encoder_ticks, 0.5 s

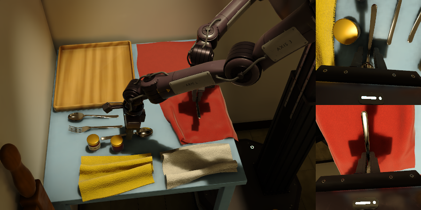R joints -8 15 -38 92 -26 -74 -22, 294 -65 53, 0 0 -100, 100 -6 0, 7. L joints 32 -10 -25 27 0 -51 29, 560 46 23, 17 1 -98, 3 -100 0, 24. Torso joints 944. Base. Camera 548 810 1039, -8 -65 -75, -99 12 0
1955,2224,1620,3091,1757,1203,1795,7,2414,1932,1766,2356,2047,1463,2372,24,944,0,0,2048

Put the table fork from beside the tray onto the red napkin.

1972,2249,1470,3079,1840,1233,1828,6,2454,1914,1773,2267,2046,1508,2374,24,944,0,0,2048
